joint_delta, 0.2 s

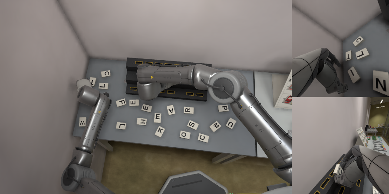R joints 103 3 -113 55 -105 98 -2, 704 12 1040, 63 -19 -75, -11 -98 16, 16, tips 15 29 134, 16 73 135, 7 49 68, -12 46 60. L joints 33 48 -34 85 24 -69 36, 725 464 918, -3 26 -96, -99 -12 0, 37, tips 13 -14 134, 17 -87 136, 7 -47 80, -11 -43 71. Torso joints 812. Base. Camera 198 185 2088, 35 -1 -94, -19 -98 -6

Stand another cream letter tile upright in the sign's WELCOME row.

R443434532331405503557485t502519495i503481495m500500500r500500500 L499500496500497503504500t500500500i500500500m500499499r500500499 T502 B500500500
